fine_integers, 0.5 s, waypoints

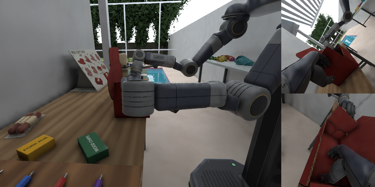R 598 -40 798, 1 -1 -100, 20 98 -1, 70, tips 15 5 124, 21 90 125, 4 89 125, -13 90 122, -27 90 109. L 590 171 877, 34 -60 -73, 10 79 -60, 38, tips 15 -20 125, 21 -73 126, 4 -73 125, -13 -75 122, -27 -77 109. Base. Camera 521 658 1064, 7 -95 -32, -100 -7 -1
59801,-3952,79772,3104,31114,-115,7010,1526,457,12419,2096,8989,12502,435,8944,12541,-1259,8989,12172,-2735,9030,10883,59029,17079,87676,-180,26280,-9084,3790,1534,-1972,12471,2093,-7255,12551,414,-7269,12512,-1273,-7466,12207,-2718,-7685,10881,0,0,0

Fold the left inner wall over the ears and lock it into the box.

59449,-4005,78640,3054,31306,-590,7309,1520,428,12416,2096,8899,12499,353,9587,12649,-1255,8944,12166,-2760,9203,10854,60560,12585,86151,1021,25043,-7216,3972,1547,-1935,12476,2084,-7562,12567,413,-7353,12516,-1275,-7453,12205,-2721,-7686,10879,5,-2,0
